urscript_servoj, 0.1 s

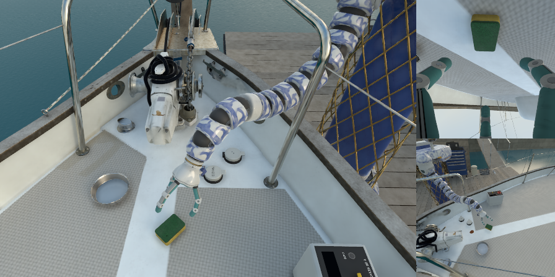R joints -10 18 11 15 17 -25 -67, 1039 -221 753, 62 3 -79, 32 90 29, 121, tips 0 -68 147, 59 34 147, -59 34 147. Torso joints 426. Camera 1273 184 1497, -50 -51 -70, -72 69 0
servoj([-0.1811, 0.3135, 0.1903, 0.2557, 0.2964, -0.4397, -1.1654])
rq_move(38)
set_thumb([0.000, -0.068, 0.147])
set_index([0.059, 0.034, 0.147])
set_middle([-0.059, 0.034, 0.147])
set_torso([0.426])

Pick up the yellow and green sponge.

servoj([-0.1914, 0.3152, 0.1999, 0.2583, 0.3066, -0.4454, -1.1630])
rq_move(39)
set_torso([0.398])
